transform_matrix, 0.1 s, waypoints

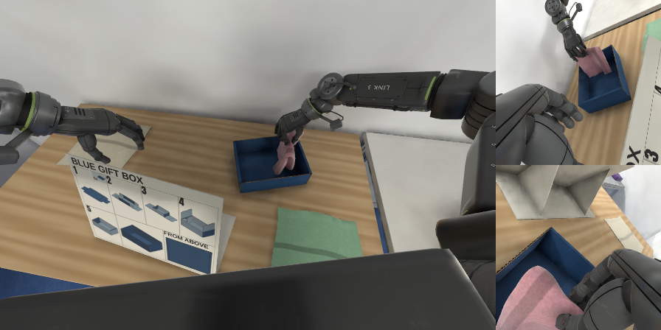R 508 -176 164, 0 0 -100, -5 100 0, 8, tips 16 22 105, 17 43 105, 4 42 105, -11 38 103, -23 70 92. L 381 228 332, 0 0 -100, -47 88 0, 55, tips 13 -5 104, 18 -73 105, 3 -73 105, -11 -74 102, -23 -74 92. Base. Head -6 57. Camera 123 -6 647, 53 -5 -84, -10 -99 0
right matrix: -0.999 -0.047 0.004 0.508 -0.047 0.999 0.000 -0.176 -0.004 -0.001 -1.000 0.164; gripper: 0.008; thumb: 0.016 0.022 0.105; index: 0.017 0.043 0.105; middle: 0.004 0.042 0.105; ring: -0.011 0.038 0.103; little: -0.023 0.070 0.092
left matrix: -0.882 -0.471 0.001 0.381 -0.471 0.882 -0.001 0.228 0.000 -0.001 -1.000 0.332; gripper: 0.055; thumb: 0.013 -0.005 0.104; index: 0.018 -0.073 0.105; middle: 0.003 -0.073 0.105; ring: -0.011 -0.074 0.102; little: -0.023 -0.074 0.092
base: 0.000 0.000 0.000
head: -0.101 1.001

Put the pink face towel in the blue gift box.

right matrix: -0.999 -0.048 0.005 0.507 -0.048 0.999 -0.002 -0.185 -0.005 -0.002 -1.000 0.153; gripper: 0.000; thumb: 0.014 0.035 0.101; index: 0.017 0.036 0.103; middle: 0.003 0.040 0.105; ring: -0.011 0.038 0.102
left matrix: -0.882 -0.471 0.001 0.381 -0.471 0.882 -0.001 0.228 0.000 -0.002 -1.000 0.332; gripper: 0.056; thumb: 0.012 -0.005 0.105; index: 0.018 -0.073 0.106; little: -0.023 -0.075 0.092
base: 0.001 0.000 0.001
